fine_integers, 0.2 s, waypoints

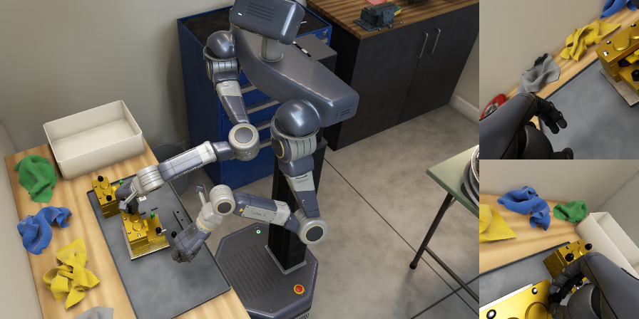R 518 -69 116, 0 -1 -100, 50 -87 1, 8, tips 11 34 124, 25 56 126, 6 58 125, -10 40 60, -21 40 54. L 416 190 122, 0 0 -100, -100 0 0, 28, tips 15 -25 124, 23 -68 126, 6 -68 126, -10 -40 66, -22 -39 60. Base. Camera 638 914 1272, -34 -62 -71, -88 48 0
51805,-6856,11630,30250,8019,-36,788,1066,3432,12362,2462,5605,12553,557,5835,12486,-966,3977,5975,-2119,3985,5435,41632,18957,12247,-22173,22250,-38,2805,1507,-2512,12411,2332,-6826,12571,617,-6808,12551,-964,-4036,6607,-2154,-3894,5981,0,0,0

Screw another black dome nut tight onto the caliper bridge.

51776,-7019,11663,30997,4271,-80,0,1966,6132,11262,2062,4205,11953,534,4711,11895,-966,4077,5675,-2119,4085,5235,41620,18933,12259,-22137,22265,-42,2824,1459,-2503,12381,2330,-6820,12572,606,-6813,12585,-964,-4037,6614,-2137,-3896,5992,5,-7,-3
